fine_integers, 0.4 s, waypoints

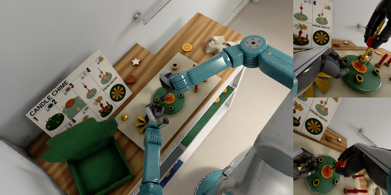R 556 -53 989, 1 1 -100, 95 -32 0, 20, tips 14 28 124, 24 62 125, 7 63 125. L 552 13 890, 10 -80 -59, -99 -11 -2, 3, tips 20 -33 123, 18 -59 123, 6 -44 73. Base. Camera 117 328 2027, 40 -24 -88, -69 -72 -12
55622,-5304,98935,-25511,-18300,-129,1961,1448,2827,12418,2373,6232,12454,663,6344,12496,55241,1264,88990,17535,-15962,9173,289,1990,-3343,12269,1802,-5887,12308,634,-4377,7327,0,0,0

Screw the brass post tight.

55802,-5233,98825,-30399,-7926,-18,472,1600,4122,12067,2318,5709,12350,613,5695,12295,54841,1483,86958,17795,-15969,8710,1314,1468,-2692,12421,1490,-6574,12537,635,-4379,7296,6,7,1
